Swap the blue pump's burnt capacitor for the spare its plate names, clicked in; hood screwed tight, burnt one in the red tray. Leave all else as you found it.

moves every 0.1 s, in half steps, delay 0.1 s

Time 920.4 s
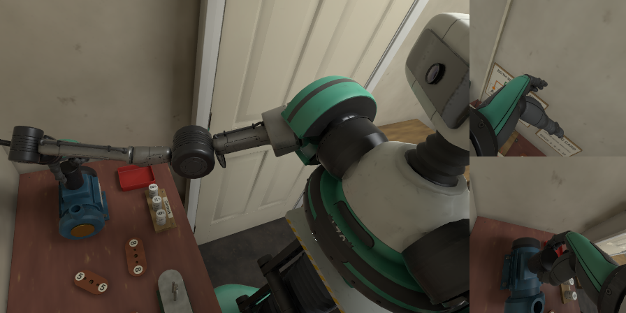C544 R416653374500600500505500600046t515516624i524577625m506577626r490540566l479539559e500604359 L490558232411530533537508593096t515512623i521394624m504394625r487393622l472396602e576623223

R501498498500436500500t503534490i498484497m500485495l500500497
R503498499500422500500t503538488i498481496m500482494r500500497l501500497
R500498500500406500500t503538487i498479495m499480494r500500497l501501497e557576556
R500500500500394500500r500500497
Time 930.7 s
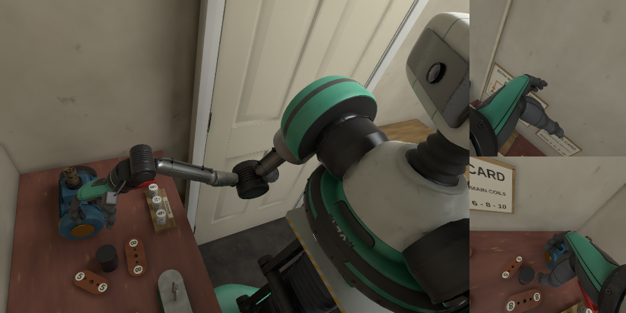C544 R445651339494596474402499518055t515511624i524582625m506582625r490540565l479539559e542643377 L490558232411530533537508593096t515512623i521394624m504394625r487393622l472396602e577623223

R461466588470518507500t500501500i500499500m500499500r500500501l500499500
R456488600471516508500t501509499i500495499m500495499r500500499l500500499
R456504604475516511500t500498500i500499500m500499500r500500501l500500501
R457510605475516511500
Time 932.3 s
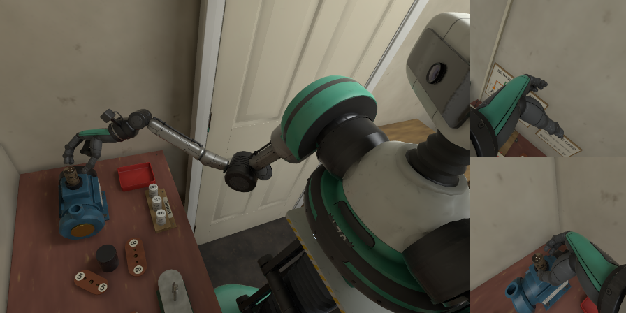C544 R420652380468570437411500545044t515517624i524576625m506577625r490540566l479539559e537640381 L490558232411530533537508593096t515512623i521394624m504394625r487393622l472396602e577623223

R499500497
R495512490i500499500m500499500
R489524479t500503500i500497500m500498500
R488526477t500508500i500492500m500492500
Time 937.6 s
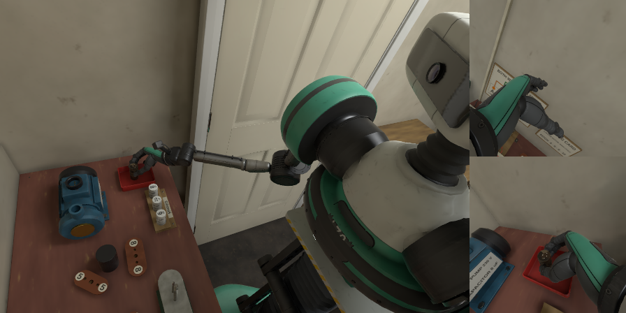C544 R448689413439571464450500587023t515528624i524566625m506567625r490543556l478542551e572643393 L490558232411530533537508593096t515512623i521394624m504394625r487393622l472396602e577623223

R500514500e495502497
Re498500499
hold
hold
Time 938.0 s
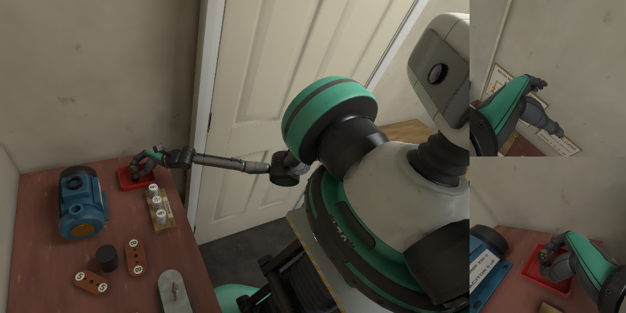C544 R447692413438570465450500587023t517528624i524566625m507566625r490543556l478542551e571643393 L491558232411530533537508593096t515512623i521394624m504394625r487393622l472396602e576623223

Rt500512497i499494498m499495498
R502506501t500504499i500498499m500498499
R500504500t500499500i500501500m500501500
R500502500t500499500i500501500m500501500
R500498500t500498500i500502500m500502500
R502492501t500498500i500502500m500502500
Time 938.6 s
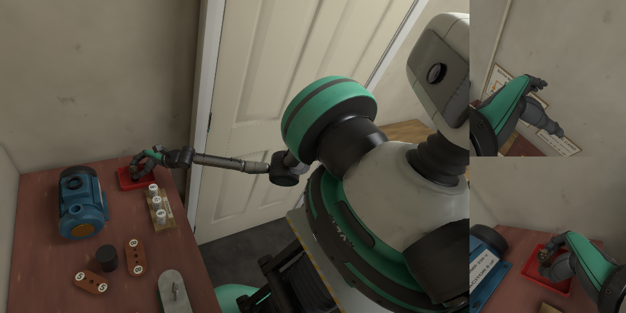C544 R447692413439571465450500587027t517526624i524567625m506568625r490543556l478542551e571643393 L490558232411530533537508593096t515512623i521394624m504394625r487393622l472396602e577623223

R500472500502496497500t499494500i500506500m500506500r500499501l500499501
R500448500505492491500t499497500i500503500m500503500r500499502
R505430496510488487500t499494500i499506500m500506500r500498506l501498505
R511426490512482484500t499496500m500504501r500500505l501499504
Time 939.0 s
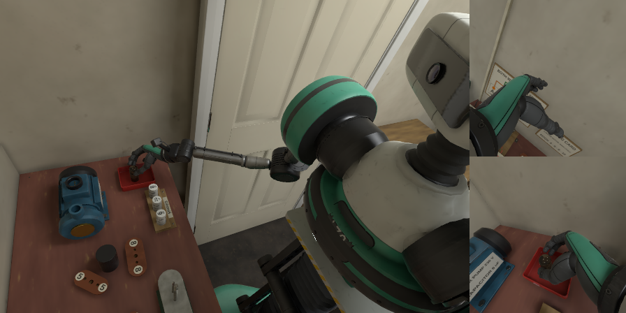C544 R448684413443574464447500585036t516521624i524572625m506572625r490542557l478541552e572642396 L490558232411530533537508593096t515512623i521394624m504394625r487393622l472396602e576623223

R516448482518478483500r500499503l501498504
R519474476520476482500r500500502l501498503e504472551
R523490474523474481500r500500502e503472546
R524494472523474481500r500500502l500500502e502474539
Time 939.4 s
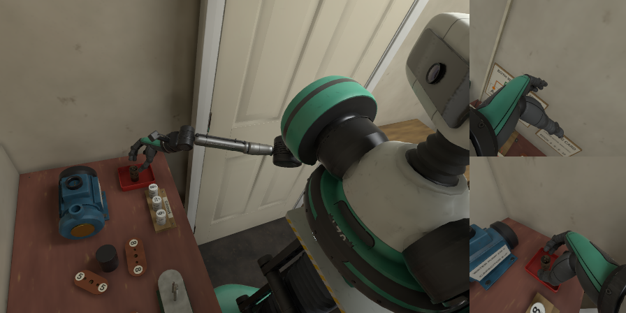C544 R452675409459585468434497575043t515518624i523576625m507576626r490541562l479538557e574637406 L490558232411530533537508593096t515512623i521394624m504394625r487393622l472396602e576623223

R525496471522474483500r500500502
R528496470522474483500r500500502
R528496470523474481500l500501501
R528496470523476481500r500499501
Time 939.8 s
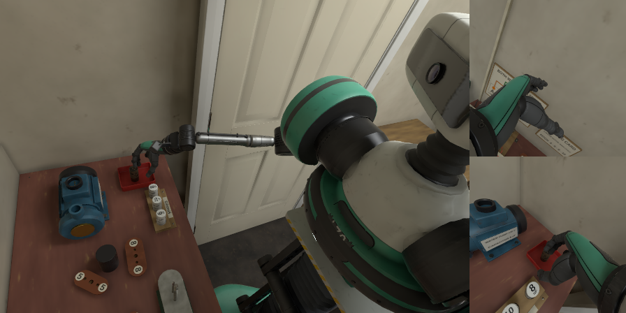C544 R458675403476594477420495560043t515517624i523576625m507576626r490541565l479539559e574631414 L490558232411530533537508593096t515512623i521394624m504394625r487393622l472396602e576623223

R528498470523476481500r500499501
R528498470523476481500
R524498472522476483500
R522498476518480485500
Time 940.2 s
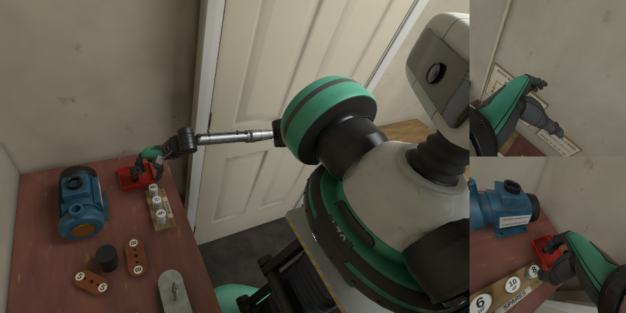C544 R465675397492599491410497544044t515517624i523576625m507576626r490540566l478539559e572627419 L490558232411530533537508593096t515512623i521394624m504394625r487393622l472396602e576623223

R516498482512486488500
R512498488507490492500
R504498493505494496500
hold
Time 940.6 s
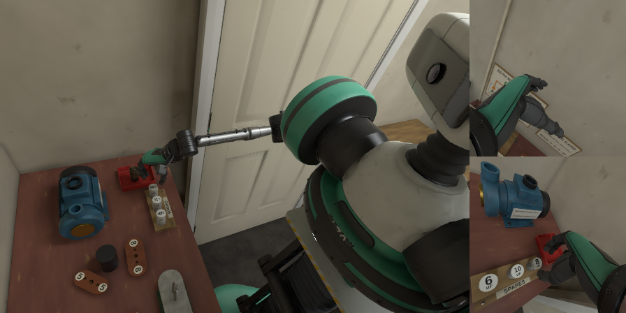C544 R468674394500600499406500535044t515517624i523576625m507576626r490540566l478539559e569625422 L490558232411530533537508593096t515512623i521394624m504394625r487393622l472396602e576623223

R500500500
hold
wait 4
R498500499
hold
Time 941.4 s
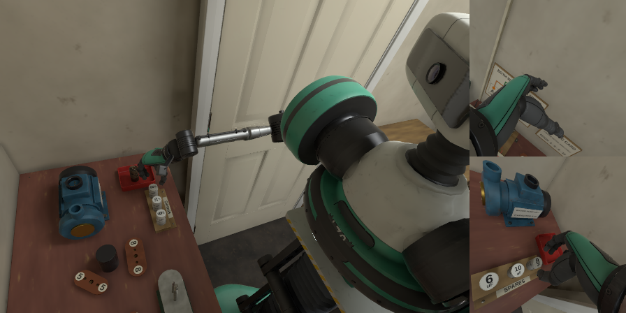C544 R468674394500600500406500535044t515517624i523576625m507576626r490540566l478539559e569624422 L490558232411530533537508593096t515512623i521394624m504394625r487393622l472396602e576623223

hold
hold
R499520502e499498502
R499544502t500502500i500498500m500498500
R499556502500498500500t500505500m500497499
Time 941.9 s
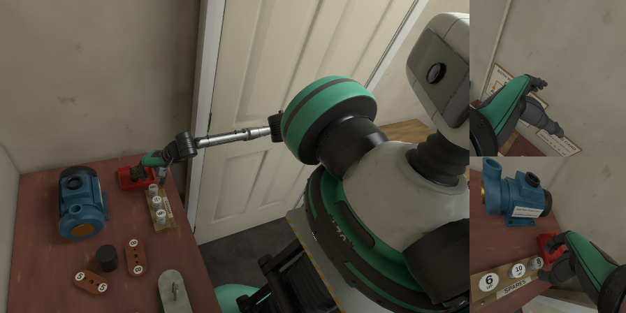C544 R468677394500600500406500535043t515517624i523576625m507576626r490540566l478539559e568624422 L490558232411530533537508593096t515512623i521394624m504394625r487393622l472396602e576623223

R497558501t500502500m500497500
R497550501t500506500i500494500m500493500
R499536502t499510500i500489500m500488500
R500522500t499505500i500494500m500495500
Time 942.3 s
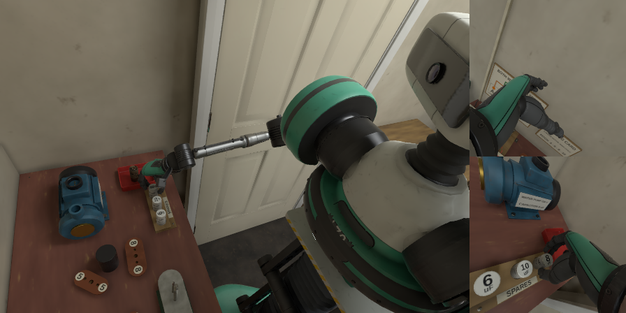C544 R467689394500600500406500534033t516522624i523571625m507570625r490540566l478539559e568627419 L490558232411530533537508593096t515512623i521394624m504394625r487393622l472396602e577623223

R500510500t500506499m500497499r500500499
Rt501512497i500497499m500496498r500500497l501500497
Rt502517495i499494498m499493497
Rt502515496r500500497
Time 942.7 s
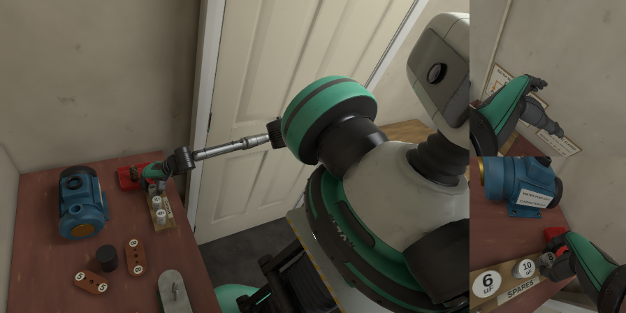C544 R467691394500600500406500534024t515527624i524566625m507567625r490540564l479539558e568628418 L490558232411530533537508593096t515512623i521394624m504394625r487393622l472396602e577623223

Rt501516496i499492498m500491497r500500497l501500498
R500498500l500500498
R502480501r500500497l500500498
R500458500r500500497l500500498
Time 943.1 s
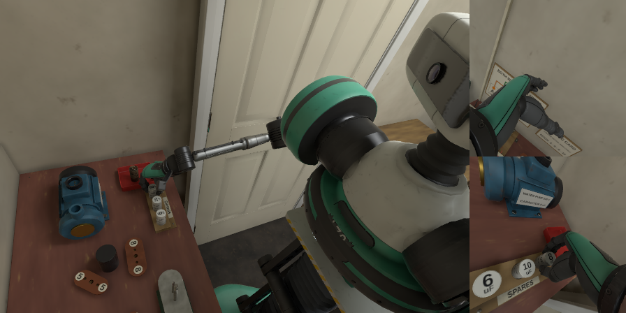C544 R467690394500600500406500534023t515528624i524566625m507566625r490540561l479539555e568628418 L490558232411530533537508593096t515512623i521394624m504394625r487393622l472396602e577623223

R494444499
R489440495t501514496i499494498m499492497r500501498l500501498e483484516
R476430490t501516495i499493498m499491497
R461420483r500501498
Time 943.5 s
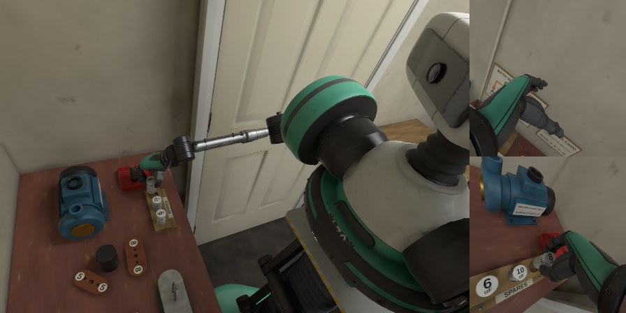C544 R466679393500600500406500534023t515528624i524566625m506566625r490540558l479540553e567625421 L490558232411530533537508593096t515512623i521394624m504394625r487393622l472396602e577623223

R452412483500498500500r499501499l500501499
R449412481
R443414477500498500500e423480500
R436422475r500502499l500501499e414476495
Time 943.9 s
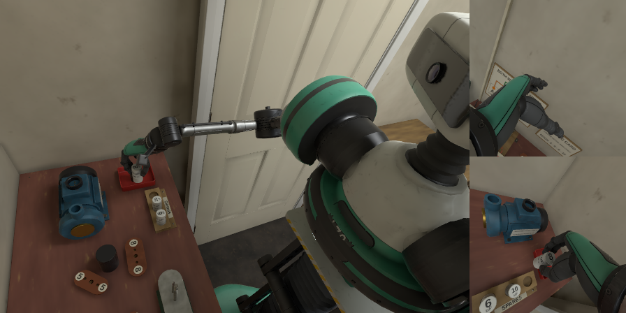C544 R455660389500600500406500533023t515528624i524566625m506566625r490541557l478541552e556623422 L490558232411530533537508593096t515512623i521394624m504394625r487393622l472396602e577623223

R424436471500498500500
R416452465
R408474463500498500500
R404492461
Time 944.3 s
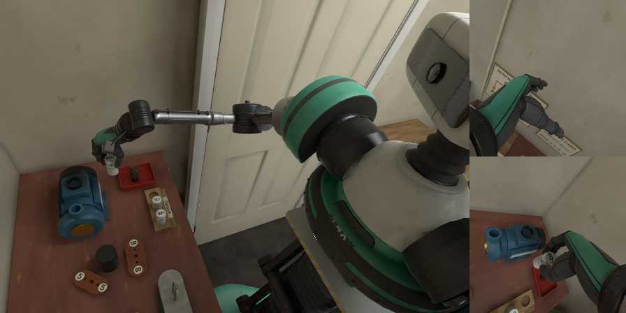C544 R439648383501600500405501532023t515528624i524566625m506566625r490543556l478542551e536619418 L490558232411530533537508593096t515512623i521394624m504394625r487393622l472396602e577623223

R409504461499498502500
R420506466
R441506474501498503500
R462504482
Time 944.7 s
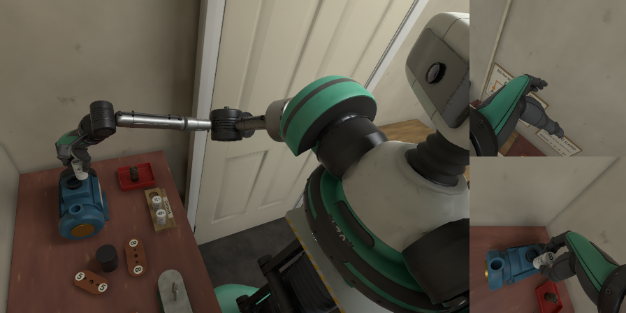C544 R421649375501600500405501531023t515528624i524566625m506566625r490543556l478542551e521618405 L490558232411530533537508593096t515512623i521394624m504394625r487393622l472396602e576623223

R480504490
R490502497
hold
hold
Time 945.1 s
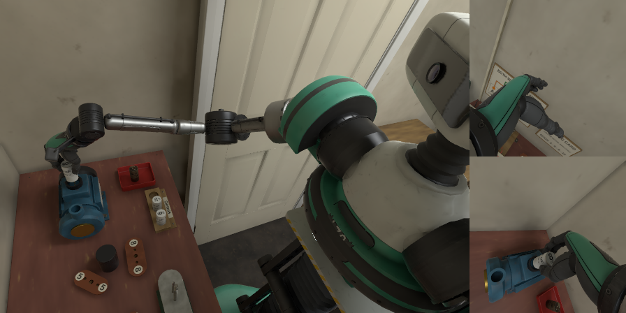C544 R416649374500600500405500531023t515528624i524566625m506566625r490543556l478542551e517617400 L490558232411530533537508593096t515512623i521394624m504394625r487393622l472396602e577623223

hold
R497510501499500502500t502525491i498488496m500487495l501500501
R495520501t503534485i497483494m500483492
R497526501t503531487i497484495m500484493
R499524502t502524491i498488496m499487495l500500499
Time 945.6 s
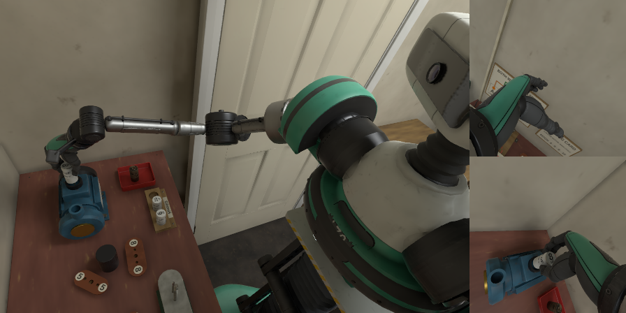C544 R416652374500600500405500531022t515529624i524565625m506566625r490543556l478542551e517618399 L490558232411530533537508593096t515512623i521394624m504394625r487393622l472396602e577623223

R500524500t502524492
R500528500t503527490m499487495
R498534499t504531488i498487496m500486494
R497528501t503525491i498489497m500488495
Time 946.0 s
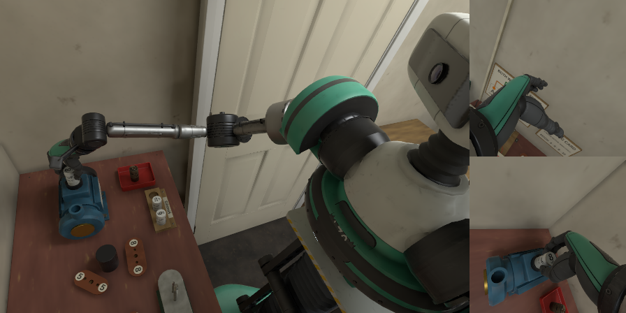C544 R416657374499600500405499531022t514528624i523565624m506565625r490543556l478542550e518619399 L491558232411530533537508593096t515512623i521394624m504394625r487393622l472396602e577623223

R500538500t504529489i498488496m500486495
R500546500t504532487i498486495m500485494
Rt505536485i498484495m499483493
R497544501t505535485
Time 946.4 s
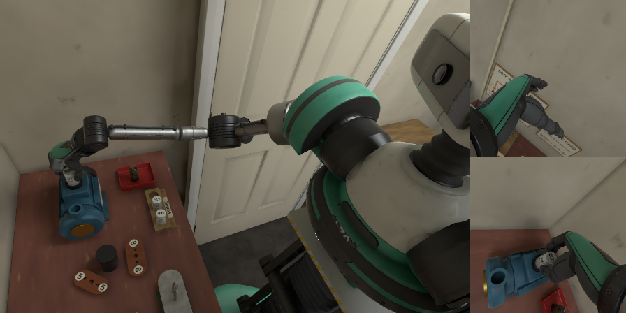C544 R416657374498600500405498531021t514528623i523564624m506565624r490543556l478542550e518620398 L492558232411530533537508593096t515512623i521394624m504394625r487393622l472396602e577623223

R497544501
hold
hold
R499528502
R499514502
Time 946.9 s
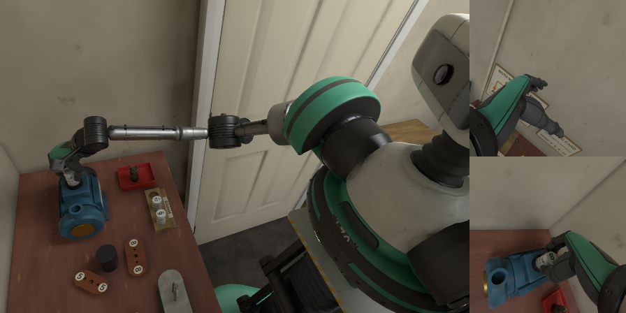C544 R416657374498600500405498531021t514529623i523564624m504565624r490543556l478542550e518620398 L492558232411530533537508593096t515512623i521394624m504394625r487393622l472396602e577623223

R497502501
R497492501
R499490502
hold
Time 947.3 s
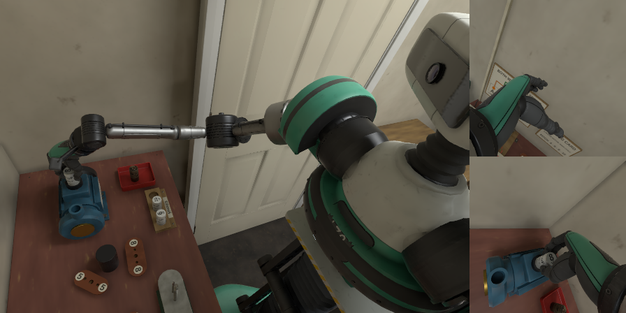C544 R416657374500600500405500531021t514528624i523564625m505565624r490543556l478542550e518620399 L490558232411530533537508593096t515512623i521394624m504394625r487393622l472396602e576623223

hold
R497494501t502519494i499492497m501492497
R498496499t499500500i500499500m500499500
Rt500499500i500501500m500501500
R500496500t500499500i500502500m499502500
R500494500t500499500i500502500m500502500
R502488501t500501500i500501500m500501500
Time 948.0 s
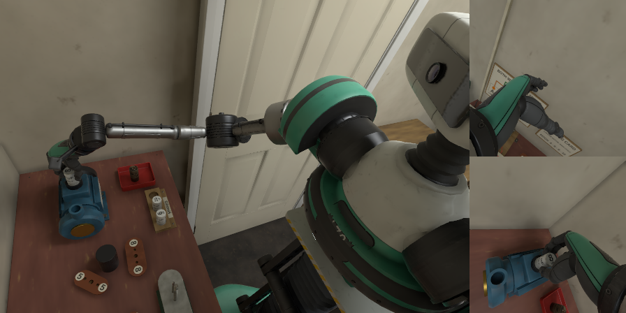C544 R416656374499600500405500531026t514525624i523565625m505566625r490543556l478542550e518619399 L490558232411530533537508593096t515512623i521394624m504394625r487393622l472396602e576623223

R502472501500496500500t500495499i500506500m500506500r500499502l500499501
R504456498500490500500t501488499i500512500m501512500r500498504l500499503
R514444485500484500500t501484500i500517500m501517500r500499503l501498506
R526444469501478498500t501484500i500518500m501517500r500499506l501499504
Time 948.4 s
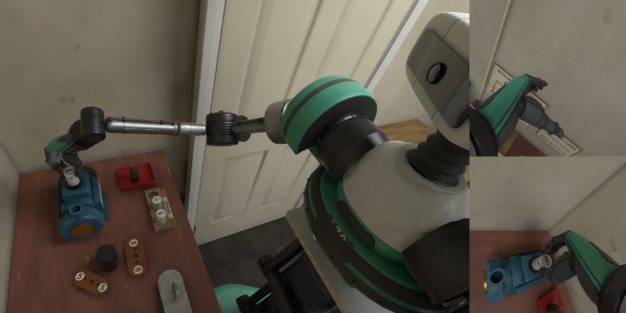C544 R416651373499600500404499528037t514520624i523572625m505573625r490542558l478541552e517618400 L490558232411530533537508593096t515512623i521394624m504394625r487393622l472396602e577623223

R545468445501472498500i500512500m501511500
R560494429500470500500t500495500r500500504l500500502e519508519
R567508421498470499500r500500502
R565510420498470499500r500500502
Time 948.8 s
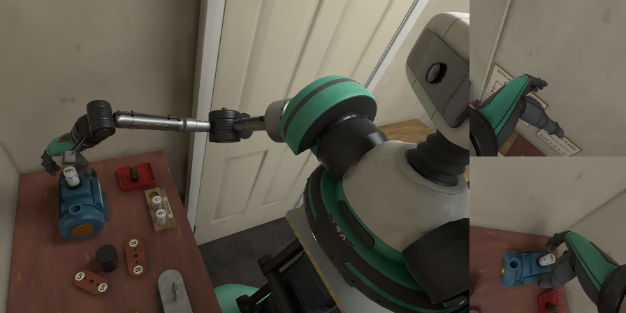C544 R424644363499600500400499509069t515505624i523589625m506589625r490541563l479540556e520618403 L490558232411530533537508593096t515512623i521394624m504394625r487393622l472396602e577623223

R565514420498468499500l500500502
R563520423500468500500
R557528429500468500500r500499501
R551540435499468497500l501499501
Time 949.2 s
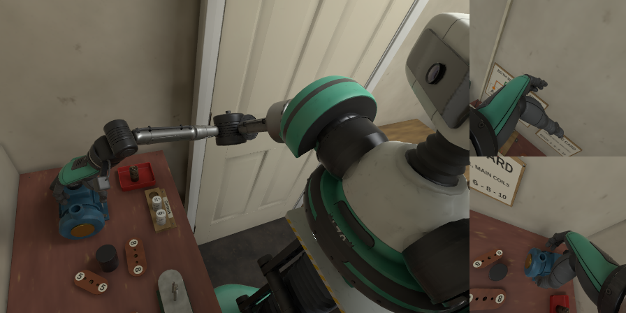C544 R438647346499600500401499486070t515504624i523589625m506589625r490541565l478540558e524622405 L490558232411530533537508593096t515512623i521394624m504394625r487393622l472396602e576623223

R543562449499468497500
R532578463498472499500
R519586476498476499500
R511580486500478500500
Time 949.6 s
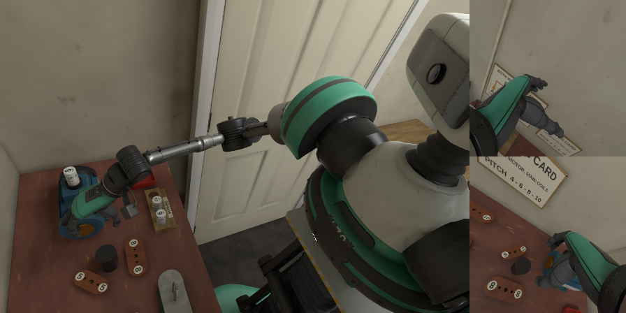C544 R447659335500600500407500464070t515504624i523589625m506589625r490540566l479539559e528625404 L490558232411530533537508593096t515512623i521394624m504394625r487393622l472396602e576623223

R507560492499484502500
R505540496499490502500
R501520498
R501510498500498500500
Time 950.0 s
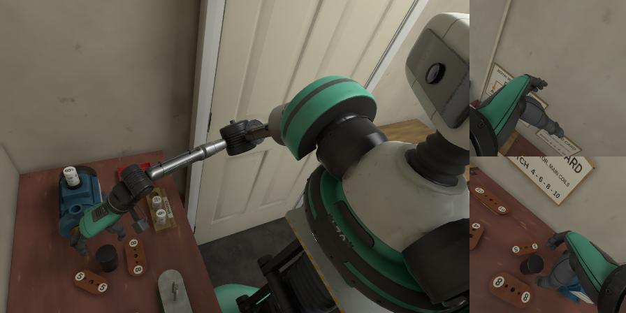C544 R449672333500600500412500452070t515504624i523589625m506589625r490540566l479539559e531627404 L490558232411530533537508593096t515512623i521394624m504394625r487393622l472396602e576623223

hold
hold
hold
R500518500t500502500i500498500m500498500
R500540500t500505500i500496500m500497500
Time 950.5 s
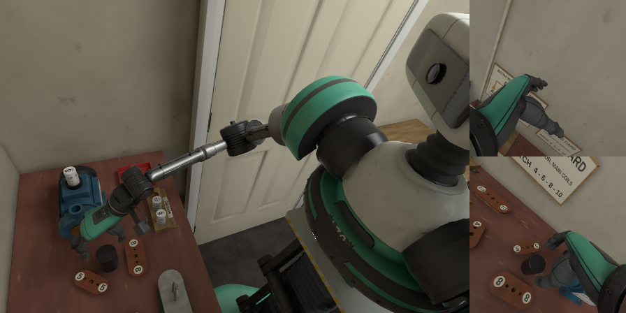C544 R449674332500600500412500452070t515504624i523589625m506589625r490540566l479539559e531628404 L490558232411530533537508593096t515512623i521394624m504394625r487393622l472396602e576623223

R502554501t500506500i500494500m500495500
R502554501i500498500m500499500
R500546500500500500500t501511500i500495500m500495500r500501498l500500499
R500534500t500505500i500495500r500501500l500500501
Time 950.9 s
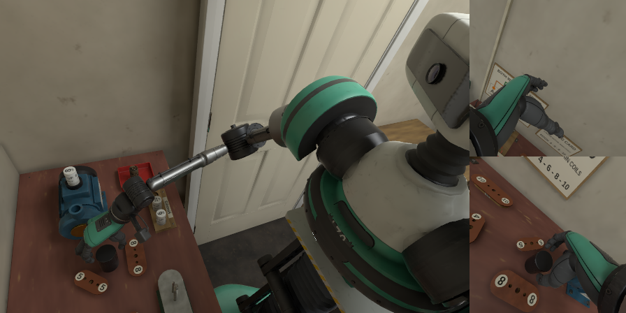C544 R449684333500600500412500452060t515509624i523584625m506585625r490540566l479539559e533630402 L490558232411530533537508593096t515512623i521394624m504394625r487393622l472396602e576623223

R500520500t500508500i500490500m500490500l500500501
Rt500503500i500490500m500489500r500500501l500500501
R500502500i500495500m500495500
Rt500505500i500499500m500500499l500500499
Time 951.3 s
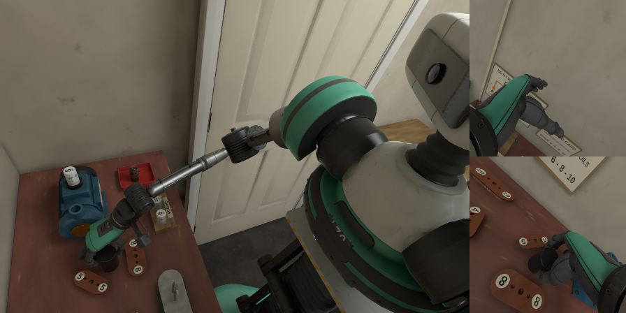C544 R449689332500600500413500452046t515516624i524576625m506577625r490541566l479539560e533631401 L490558232411530533537508593096t515512623i521394624m504394625r487393622l472396602e576623223

Rt501515498i500497499m500498499r500500497l500500497
Rt502523496i499493499m500493498l501500497
Ri499490499m500491498r500500497
R500500500500498500500t502521495i499488498m500488497r500500497l501501497
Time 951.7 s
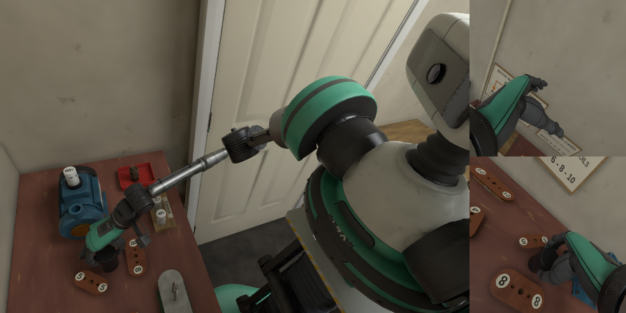C544 R449689333500600500413500452044t515518624i524577625m506578625r490541564l479539558e533631401 L490558232411530533537508593096t515512623i521394624m504394625r487393622l472396602e576623223

R500496500500496500500t501520496i499487498
R500478500500498500500r500500497
R499456502r500500497l500500498
R498434503500496500500
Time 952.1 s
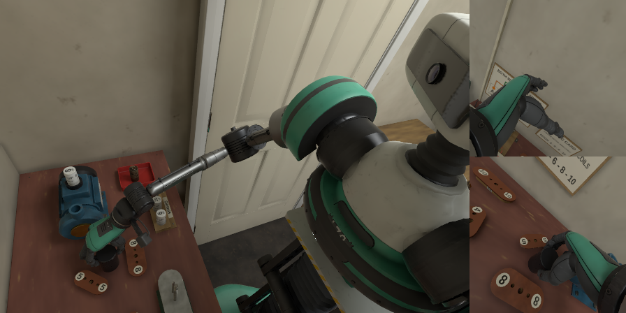C544 R449687332500600500413500450043t515518624i524576625m506577625r490541561l479540555e533630401 L490558232411530533537508593096t515512623i521394624m504394625r487393622l472396602e576623223

R498418503500488500500t502521495i498489498r500501497l500500498
R494404506500480500500
R495398509501476498500
R495394509501476498500i499489498r499501499l500501499
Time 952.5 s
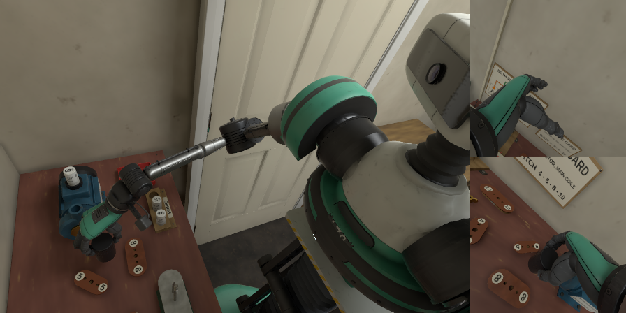C544 R449671333499600500418499443044t515518624i524576625m506577625r491541558l479540553e530625406 L490558232411530533537508593096t515512623i521394624m504394625r487393622l472396602e576623223

R491394511500476500500
R484396518498474499500
R474402531499472497500r500501499l500501499
R462418547501470498500
